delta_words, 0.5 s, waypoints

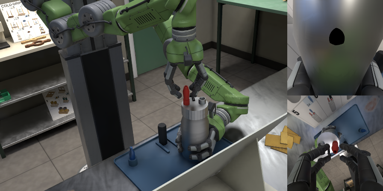R 77 416 726, 0 100 -1, -100 0 -1, 25, tips 18 -21 147, 18 20 146, -18 20 146, -18 -20 146. L 70 589 683, -74 13 -66, -67 0 75, 31, tips 18 26 143, 18 -21 144, -18 -21 143, -18 22 143. Base. Camera 638, -5 50 86, 100 9 0

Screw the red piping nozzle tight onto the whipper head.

R right 0 tipaway 0 close 12t500508500i500495500m500495500r500505500 L right 0 tipaway 0 close 15t500475490i501521496m502530488r502470489 B500500500
